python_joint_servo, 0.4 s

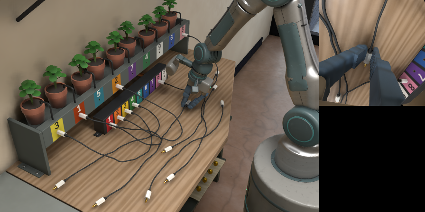R joints 17 20 128 20 17 51, 492 -113 19, 29 2 -96, 96 5 29, 12. Torso joints 60. Base. Camera -8 1009 886, 39 -71 -58, -87 -49 1
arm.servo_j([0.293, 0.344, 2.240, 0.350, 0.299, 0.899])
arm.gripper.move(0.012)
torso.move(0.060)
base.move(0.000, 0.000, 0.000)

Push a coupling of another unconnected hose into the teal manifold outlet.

arm.servo_j([0.293, 0.324, 2.132, 0.426, 0.505, 0.466])
arm.gripper.move(0.000)
